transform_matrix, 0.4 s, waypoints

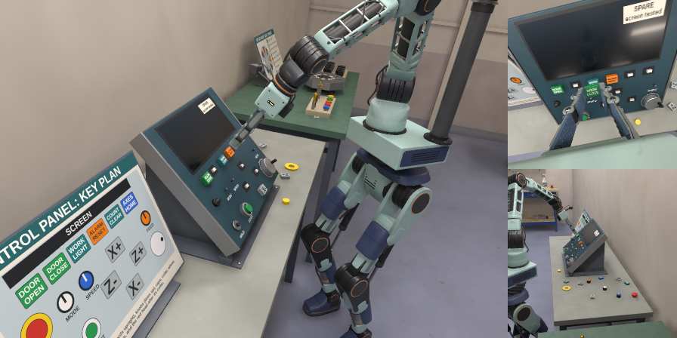R 612 92 1066, 40 -35 -84, -60 -80 5, 31. Base. Camera 991 962 1480, -39 -79 -47, -91 40 9
matrix: 0.690 -0.601 0.403 0.612 -0.489 -0.798 -0.353 0.092 0.534 0.046 -0.844 1.066; gripper: 0.031
base: 0.000 0.000 0.000

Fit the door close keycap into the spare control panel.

matrix: 0.545 -0.643 0.538 0.655 -0.452 -0.766 -0.458 0.126 0.706 0.007 -0.708 1.019; gripper: 0.022
